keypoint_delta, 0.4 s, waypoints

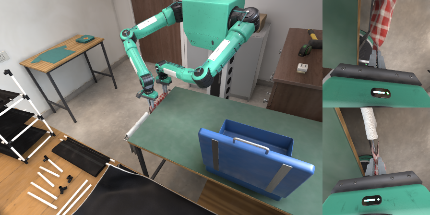R -169 869 1042, 0 100 0, -85 0 52, 11. L -71 872 1205, 0 100 -1, -86 1 51, 3. Base. Camera 1610, -7 65 76, 99 11 0

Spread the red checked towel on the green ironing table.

R500500501496500500504500496 L501500498497500505504500500 B500500500
